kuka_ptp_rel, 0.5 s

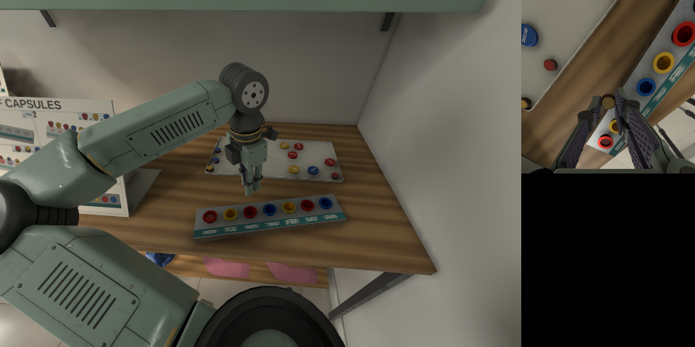R joints -78 105 65 124 63 101 -6, 567 74 881, 1 0 -100, -72 -69 -1, 22. Torso joints 515. Base. Head 6 45. Camera 237 8 1248, 71 8 -70, 11 -99 0

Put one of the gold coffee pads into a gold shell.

PTP_REL {A1 -12.94, A2 -0.83, A3 -3.53, A4 7.53, A5 -3.26, A6 -0.86, A7 29.20}
GRIP(0.0)
